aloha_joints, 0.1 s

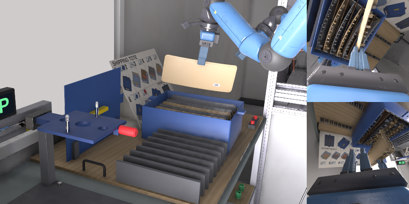R joints 3 7 116 33 -95 -45, 537 -121 307, 41 52 -75, -79 61 0, 16. L joints -13 25 99 0 -114 -130, 578 102 302, 17 -3 -98, 59 -80 13, 3. Torso joints 825. Base. Camera -178 1218 549, 64 -71 -30, -74 -67 3
[-0.226, 0.439, 1.722, -0.006, -1.987, -2.278, 0.04, 0.060, 0.122, 2.023, 0.582, -1.664, -0.778, 0.17, 0.825, 0.000, 0.000, 0.000]

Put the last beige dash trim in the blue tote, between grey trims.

[-0.258, 0.512, 1.566, -0.007, -2.002, -2.523, 0.00, 0.060, 0.121, 2.024, 0.583, -1.664, -0.778, 0.17, 0.825, 0.000, 0.000, 0.000]
